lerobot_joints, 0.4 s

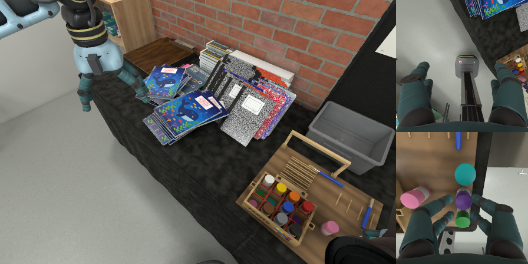R joints -54 23 48 97 -128 73 -77, 87 -569 88, 0 0 -100, -81 -59 0, 30, tips 18 -23 131, 19 23 131, -19 23 131, -19 -23 131. L joints 110 26 -94 82 -73 97 -34, 503 96 486, 0 0 -100, 0 -100 0, 112, tips 19 66 131, 19 -66 131, -19 -66 131, -19 66 131. Torso joints 824. Base. Camera 127 -18 778, 62 -13 -78, -21 -98 0
{"right_j1.pos": -53.7, "right_j2.pos": 23.5, "right_j3.pos": 48.2, "right_j4.pos": 97.3, "right_j5.pos": -127.6, "right_j6.pos": 73.3, "right_j7.pos": -77.2, "right_grip.pos": 26, "right_thumb_x.pos": 18.3, "right_thumb_y.pos": -22.9, "right_thumb_z.pos": 130.7, "right_index_x.pos": 18.6, "right_index_y.pos": 22.8, "right_index_z.pos": 130.8, "right_middle_x.pos": -18.6, "right_middle_y.pos": 22.8, "right_middle_z.pos": 130.8, "right_ring_x.pos": -18.6, "right_ring_y.pos": -23.3, "right_ring_z.pos": 131.3, "left_j1.pos": 110.4, "left_j2.pos": 26.3, "left_j3.pos": -94.2, "left_j4.pos": 82.1, "left_j5.pos": -72.5, "left_j6.pos": 97.4, "left_j7.pos": -33.7, "left_grip.pos": 100, "left_thumb_x.pos": 18.6, "left_thumb_y.pos": 66.1, "left_thumb_z.pos": 131.0, "left_index_x.pos": 18.6, "left_index_y.pos": -66.1, "left_index_z.pos": 131.0, "left_middle_x.pos": -18.6, "left_middle_y.pos": -66.1, "left_middle_z.pos": 131.0, "left_ring_x.pos": -18.6, "left_ring_y.pos": 66.1, "left_ring_z.pos": 131.0, "t1.pos": 823.7, "forward.pos": 0.0, "left.pos": 0.0, "turn_left.pos": 0.0}

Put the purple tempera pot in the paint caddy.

{"right_j1.pos": -51.4, "right_j2.pos": 23.9, "right_j3.pos": 45.4, "right_j4.pos": 92.7, "right_j5.pos": -128.7, "right_j6.pos": 70.1, "right_j7.pos": -78.4, "right_grip.pos": 18, "right_thumb_x.pos": 18.2, "right_thumb_y.pos": -17.7, "right_thumb_z.pos": 130.8, "right_index_x.pos": 18.6, "right_index_y.pos": 18.0, "right_index_z.pos": 130.9, "right_middle_x.pos": -18.6, "right_middle_y.pos": 18.1, "right_middle_z.pos": 130.9, "right_ring_x.pos": -18.6, "right_ring_y.pos": -17.3, "right_ring_z.pos": 131.4, "left_j1.pos": 110.4, "left_j2.pos": 26.2, "left_j3.pos": -94.2, "left_j4.pos": 82.0, "left_j5.pos": -72.5, "left_j6.pos": 97.4, "left_j7.pos": -33.7, "left_grip.pos": 100, "left_thumb_x.pos": 18.6, "left_thumb_y.pos": 66.1, "left_thumb_z.pos": 131.0, "left_index_x.pos": 18.6, "left_index_y.pos": -66.1, "left_index_z.pos": 131.0, "left_middle_x.pos": -18.6, "left_middle_y.pos": -66.1, "left_middle_z.pos": 131.0, "left_ring_x.pos": -18.6, "left_ring_y.pos": 66.1, "left_ring_z.pos": 131.0, "t1.pos": 823.8, "forward.pos": 0.0, "left.pos": -0.1, "turn_left.pos": 0.0}
